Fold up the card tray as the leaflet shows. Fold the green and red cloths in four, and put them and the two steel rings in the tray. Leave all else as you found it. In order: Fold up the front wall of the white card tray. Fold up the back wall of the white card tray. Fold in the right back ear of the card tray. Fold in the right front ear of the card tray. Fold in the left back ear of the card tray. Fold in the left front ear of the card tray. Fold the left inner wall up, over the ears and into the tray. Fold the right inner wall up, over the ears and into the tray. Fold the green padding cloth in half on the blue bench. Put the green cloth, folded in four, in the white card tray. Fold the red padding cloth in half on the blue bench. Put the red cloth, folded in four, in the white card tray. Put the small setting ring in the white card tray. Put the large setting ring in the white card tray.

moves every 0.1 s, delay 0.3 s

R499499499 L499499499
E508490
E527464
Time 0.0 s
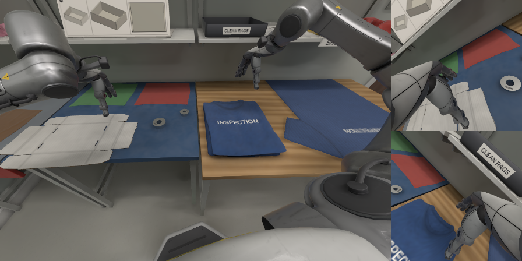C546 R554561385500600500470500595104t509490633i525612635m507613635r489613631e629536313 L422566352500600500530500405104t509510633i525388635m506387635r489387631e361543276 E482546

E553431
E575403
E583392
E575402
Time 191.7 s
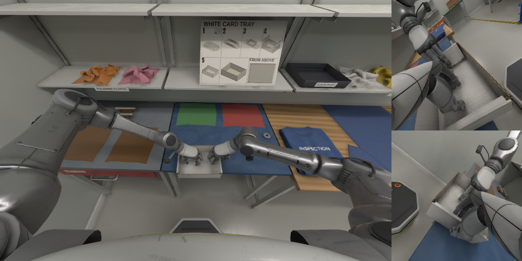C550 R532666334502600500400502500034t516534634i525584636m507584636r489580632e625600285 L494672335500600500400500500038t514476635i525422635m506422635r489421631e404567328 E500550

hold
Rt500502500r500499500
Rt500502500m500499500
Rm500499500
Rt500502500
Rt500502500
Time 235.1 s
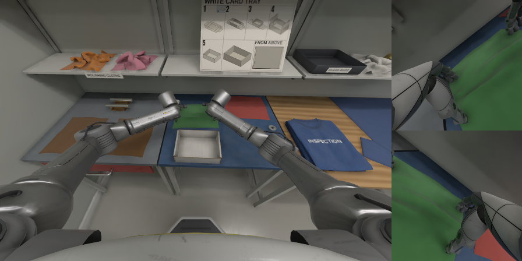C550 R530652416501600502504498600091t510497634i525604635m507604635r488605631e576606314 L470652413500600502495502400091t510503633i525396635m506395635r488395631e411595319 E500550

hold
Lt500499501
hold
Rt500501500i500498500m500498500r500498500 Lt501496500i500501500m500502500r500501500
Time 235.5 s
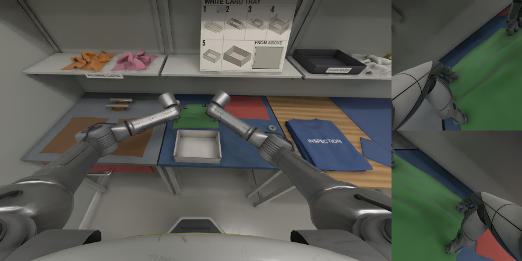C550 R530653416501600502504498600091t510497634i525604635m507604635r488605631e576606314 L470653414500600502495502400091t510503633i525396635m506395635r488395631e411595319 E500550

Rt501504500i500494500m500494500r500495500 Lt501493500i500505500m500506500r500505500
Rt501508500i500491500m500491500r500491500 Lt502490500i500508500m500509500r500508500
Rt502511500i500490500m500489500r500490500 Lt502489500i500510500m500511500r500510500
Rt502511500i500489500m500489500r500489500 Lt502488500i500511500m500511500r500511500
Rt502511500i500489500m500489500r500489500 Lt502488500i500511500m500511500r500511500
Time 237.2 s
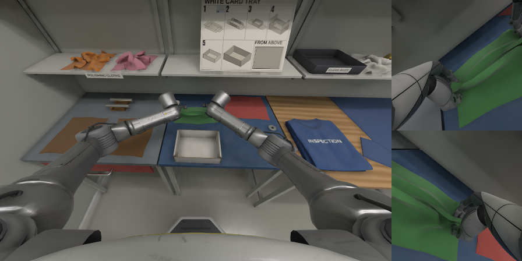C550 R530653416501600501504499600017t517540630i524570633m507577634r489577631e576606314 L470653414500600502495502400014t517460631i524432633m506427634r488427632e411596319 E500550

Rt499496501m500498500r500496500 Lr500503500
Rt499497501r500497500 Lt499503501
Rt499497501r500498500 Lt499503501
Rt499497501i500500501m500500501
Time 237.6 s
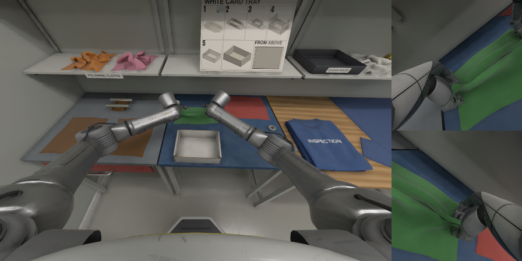C550 R530653416501600502504498600021t516534633i524570634m506573635r489570631e576606314 L470653414500600502495502400018t516465633i525431635m506429635r488433632e411595319 E500550

Rt499497501r500499500
Rm500499501r500499500 Lt499503501i500499500
Ri500499500r500498500
Rm500498500
Rt500499500
Rr500499500
hold
Rt500502500i500498500m500499500 Lt500501500i500501500m500501500
Rt501511497i499493498m500496499 Lt500491498i499506499m500504500
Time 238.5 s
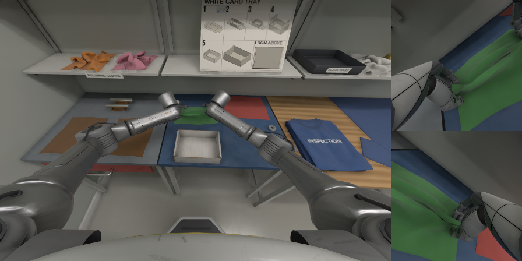C550 R530653416501600502504498600023t515531634i525570635m506571635r489565631e576606314 L470653414500600502495502400020t516466633i525430635m506429635r488434632e411595319 E500550

Rt502522493i499487496m500493498 Lt502480493i499512496m500507498
Rt503529489i498483494m500491497r500499500 Lt503472489i498516495m500509497r500501500
Rt502523490m500492497 Lt502478490i499513495m500508497r500503500
Rt501518492r500498500 Lt501483492
Rt501518492i499487495m499493498r500498500 Lt501483492i498512496m500505499r500503500
Rt501519492m499493498r500497500 Lt501483492
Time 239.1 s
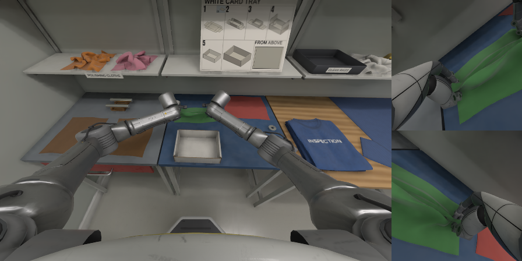C550 R530653416501600502504498600003t518545630i524562633m507566634r489565631e576606314 L470653414500600502495502400000t518453630i524438633m506436633r488434632e412595319 E500550

Rt501519492i499486495m499492498 Lt501482492i498514496m500506499r500502500
Rt501520491i498485495m500492497r500498500 Lt501481492m500506498r500502500
Rt502520491m500491497r500498500 Lt501481491i498515495m500506498r500503500
Rt502521491i498484494r500498500 Lt502479490i498516494m499507497r500503500
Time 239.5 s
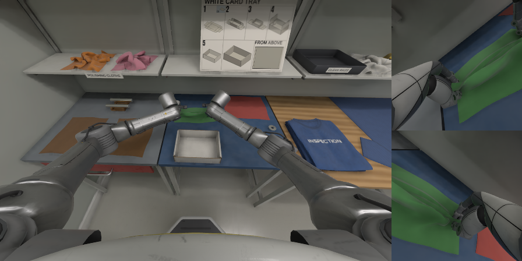C550 R530653416501600502504498600002t518545630i524562634m506565634r489562631e576606314 L470653414500600502495502400000t518452630i524438633m506438633r488438632e411596319 E500550

Rt502522490m500491496r500498500 Lt502479490
R500498498t502522490i497484493m500491496r500498500 L500497499t502479490m500507497
R500494498t502523489i497483493m499490496 L500494498t502479490m500506498r500501500e500495504
R500490497t502523489i497483493m499490496 L500491497t502479490m500506498r500501500
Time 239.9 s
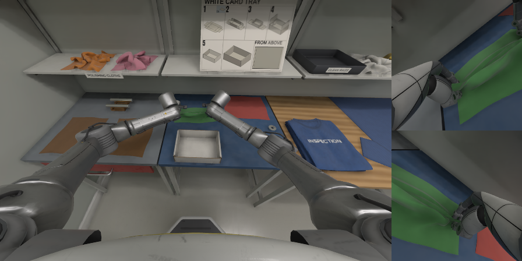C550 R530653416501600502504498600001t518545631i525562635m506564635r489559631e576606314 L470653414500600502495502400000t518453631i524439634m506440634r488441632e411596319 E500550

R500487497t502523489 L500488496t502479490
R501485496t502523489r500499500 L501485495t502478489i497517493m500507497r500501500
R500484496t502523489m500490496 L501484496t502478489r500501500
R500489497t502523489 L500489497t502478489
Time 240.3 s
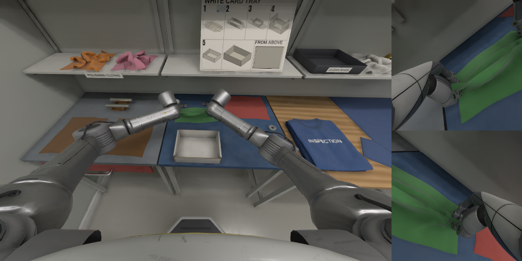C550 R530650415501600502504498600001t518545631i526561635m506564635r489558631e577606314 L470650413500600502496502400000t518452631i525439635m506441634r488443632e410594319 E500550

Rt502524489 Lt502478489i496517493
Rt502524489 Lt502478489r500501500
Rt502524489 Lt502478489
Rt502524489i497482493 Lt502478489
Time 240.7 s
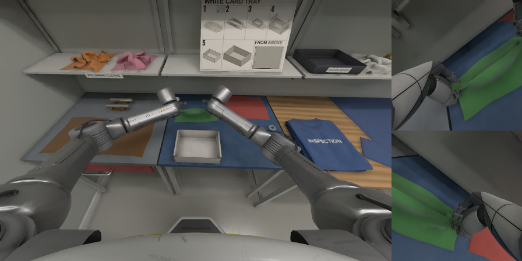C550 R530645414501600502504498600001t518545631i525561635m507563635r489557632e578605314 L470645412500600502495502400000t518452631i526439635m506441634r488444632e408592320 E500550

Rt502524489 L500499499t502478489i496518493
R500498498t502524489r500499500 L500498499t502478489
R500491496502500500500t502525488m499489495 L500490498502500500500t502477489
R501482493503500500500t502525488m499488495 L499482496504500500500t502477489m500507497
R502478492504500500500t502525488r500499500 L499478495504500500500t502477489i498519492
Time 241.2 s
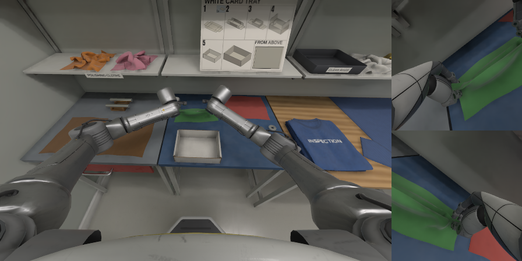C550 R530645414501600502504498600001t518545632i527561635m507564636r489557632e578605314 L470646412500600502495502400000t518452631i524439635m506442634r488444632e408592319 E500550

R502478492504500500500t502525488e510497500 L499478495504500500500t502477489m500508497r500501500
R501479492504500500500t503525488 L499479496504500500500t502477489
R501478493504500500500t503525488 L500479496504500500500t502476488e494493500
R501478493504500500500t503525488 L499478496504500500500t502476488i498520491r500501500e494492501
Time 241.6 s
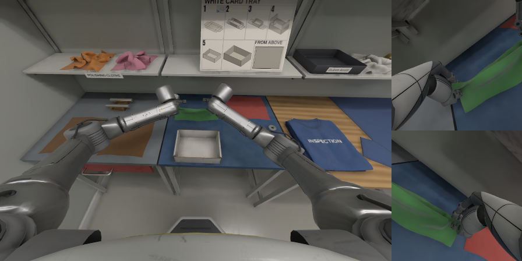C550 R530638412501600506504494600001t518545632i527561635m506563636r489556632e581605313 L470638411501600507495507400000t518452632i524438636m507442634r488444632e406591319 E500550

R501478492504500500500t503525488 L499478495504500500500t502476488e494494500
R501479491504500500500t503525488i494482492 L499479495504500500500t502476488e495496500
R501480493504500500500t503525488 L499480496504500500500t502476488m499509496e496495500
R501488495t502525488 L499487497t502476488
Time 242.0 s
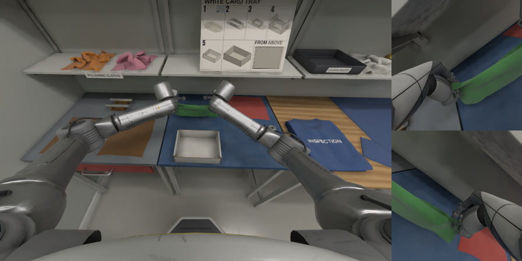C550 R530629410501599513504487599001t518545632i527561635m506563636r489556632e585604312 L470630410501599513496513401000t518451632i525439636m507442635r488446632e402589318 E500550

Rt503525488 Lt502476488
Rt503525488 Lt502476488
Rt503525488i499480492 Lt502476488
Rt503525488 Lt502476488
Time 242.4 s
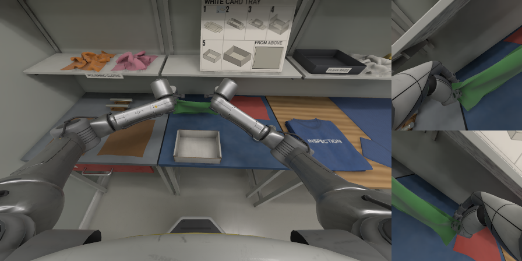C550 R531623408501599517504483598001t518545632i523562636m506562636r489556632e587604312 L469623409501598517496517402000t518451632i526439636m506442635r488446632e399587318 E500550

Rt503525488 Lt502476488
Rt503526488 Lt502476488
Rt503526488r500499500 Lt502476488
Rt503526488 Lt502476488
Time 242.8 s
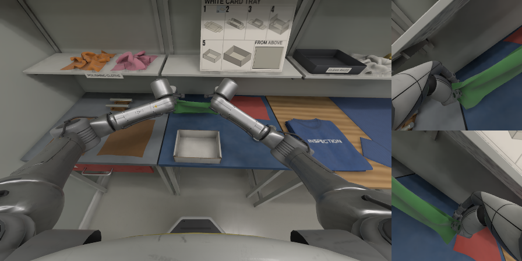C550 R531623407501599517504483598001t518545632i525561636m506562636r489556632e587604311 L469623409501599517496517402000t518451632i526439636m506442635r488446632e399587318 E500550

Rt503526488m500489495 Lt502476488
Rt503526488 Lt502476488
Rt503526488 Lt502476488
Rt503526487i497480491 Lt502476488
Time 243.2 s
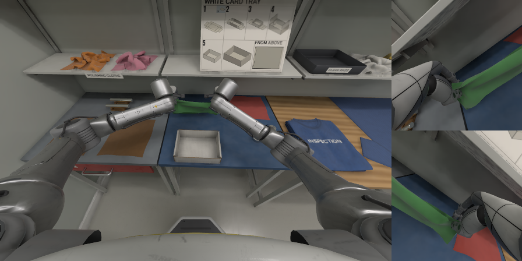C550 R531623407501599517504483598001t518545632i525562636m506562636r489555632e587604311 L469623409501599517496517402000t518451632i526439636m506442635r488446632e399587318 E500550

Rt503526487 Lt502476488
Rt503526487 Lt502476488
Rt503526487m499488494 Lt502476488
Rt503526487r500499500 Lt502476488
R500499500t503526488 L500499500501500500500t502476488
R500501506503500499500t503526488 L501502506503500500500t502476488
R500505512506500499500t503526487 L501505512506500500500t502476488
R501509514507500500500t503526487 L501508515507500500500t502476488
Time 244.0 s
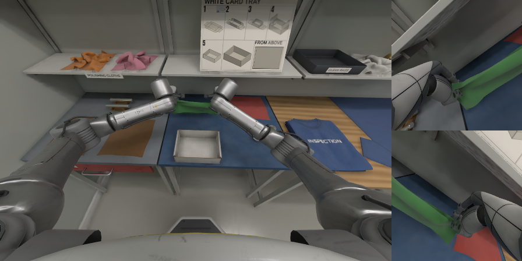C550 R530623407501599517504483598000t518545632i527561636m507563636r489555632e587604311 L469623409501599517496517402000t518451632i526439636m506442635r488446632e399587318 E500550

R501510512507499500500t503526487 L501510513507500499500t502476488
R501513504506499500500t503526487 L501513504506500499500t502476488
R500516495505500500500t503526487 L500516495504500500500t502476488
R500518490t503526487 L500517491503500500500t502476488
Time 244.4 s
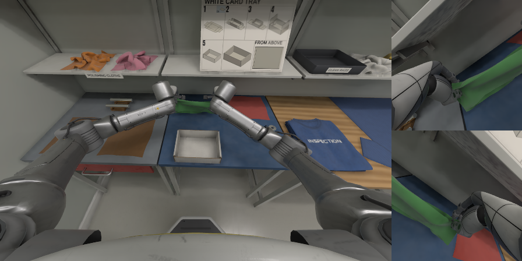C550 R530625412502597523504477597000t518545632i527561636m507563636r489554632e586605311 L470626414501597523496524403000t518451632i526439636m506442635r488446632e401589318 E500550

R500517489503500500500t503526487 L500517489503500500500t502476488
R500517487t503526487 L500517487t502476488e498513491
R500515486502500500500t503526487 L500516486502500500500t502476488e497511491
R501514485502500500500t503526487 L500515485502500500500t502476488e497512490
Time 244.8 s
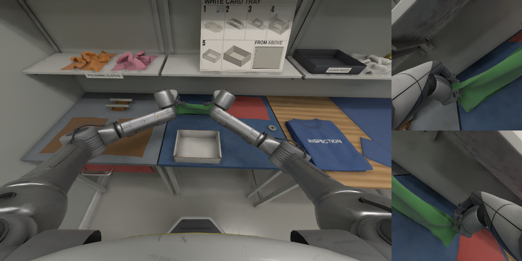C550 R531632412502596529503471596000t518545632i527561636m507563636r489554632e586610307 L470632414501596529496529405000t518451632i526439636m506442635r488446632e402595315 E500550

R501514484502500500500t503526487 L500514484502500500500t502476488e498512490
R500513483502500500500t503526487 L500513483502500500500t502476488
R500512483502500500500t503526487 L500511483502500500500t502476488
R500511482502500500500t503526487e505509487 L500511482502500500500t502476488
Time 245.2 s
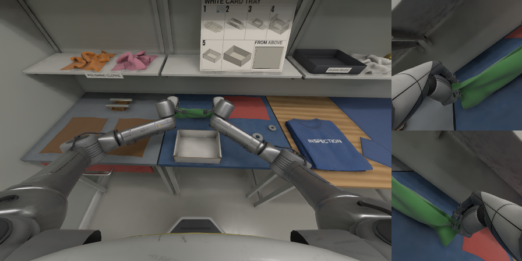C550 R531639407502595532503468595000t518545632i527561636m507563636r489554632e588615302 L470639409501595532496533406000t518451632i526439636m506442635r488446632e400600310 E500550

R500509481502500500500t503526487e506508487 L500510481t502476488
R501509480502500500500t503526487e505509486 L500509480502500500500t502476488
R501508481t503526487 L500508481t502476488
R500505488501500500500t503526487 L500505487501500499500t502476488
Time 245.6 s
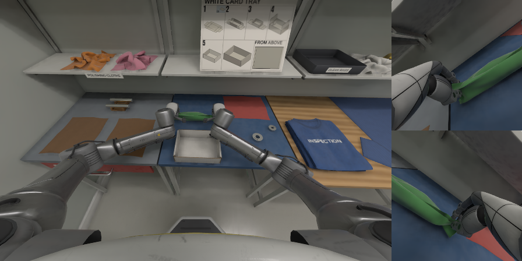C550 R530644400502594535503465594000t518545632i527561636m507563636r489554632e589620295 L470645402501594535496535406000t518451632i526439636m506442635r488446632e398606305 E500550

R500502495t503526487 Lt502476488
Rt503526487 Lt502476488
Rt503526487 Lt502476488
Rt503526487 Lt502476488
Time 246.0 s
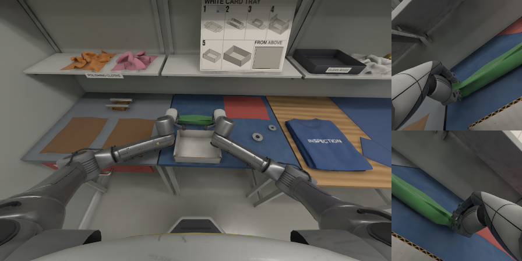C550 R531647394502593537503463593000t518546632i527561636m507563636r489554632e591623290 L470648396502593537496537407000t518451632i526439636m506442635r488446632e396610300 E500550

Rt503526487 Lt502476488
Rt502523490i495483493m499490495r500502500 Lt502480490i496517493m500507497r500498500
R501499498t499504497i497498498m499502498r500509500 L500499498t499498498i498503498m500494500r500487501
R501499497t496480502i499516500m499512499r500526501 L500499497t495523502i500484500m500484500r500475501
R500499496t495471502i499518500m500517500r500529500 L500499496t495532502i500483499m500479500r500472500
